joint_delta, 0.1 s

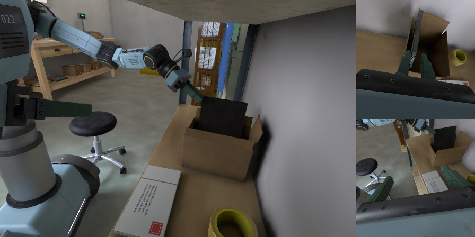R joints -3 44 28 119 -76 81 -52, 380 -317 912, 45 80 -39, 89 -44 12, 110. L joints 62 8 -60 68 29 -49 -143, 679 -21 831, 74 -35 -57, -37 -92 10, 23. Torso joints 158. Camera 560 -609 1041, 8 89 -44, 100 -6 6

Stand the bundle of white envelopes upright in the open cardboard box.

L468555501617480455537500
